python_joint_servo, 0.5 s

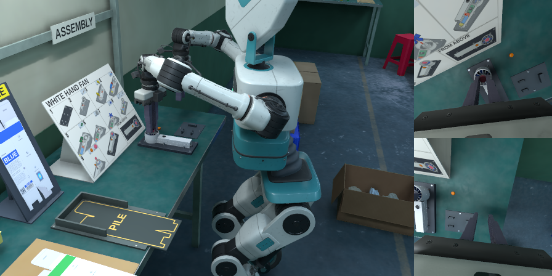R joints 104 67 -84 123 -75 103 -107, 357 -281 107, 0 0 -100, -25 -97 0, 30. L joints 114 0 -109 78 118 -78 39, 448 -50 65, 0 0 -100, -53 -85 0, 19. Torso joints 232. Base. Camera 235 1311 755, 0 -88 -47, -100 -2 4
right.servo_j([1.821, 1.162, -1.464, 2.141, -1.304, 1.795, -1.873])
right.gripper.move(0.030)
left.servo_j([1.989, 0.003, -1.903, 1.365, 2.061, -1.364, 0.676])
left.gripper.move(0.019)
torso.move(0.232)
base.move(0.000, 0.000, 0.000)

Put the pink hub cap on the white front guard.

left.servo_j([1.985, 0.002, -1.905, 1.366, 2.057, -1.360, 0.677])
left.gripper.move(0.034)
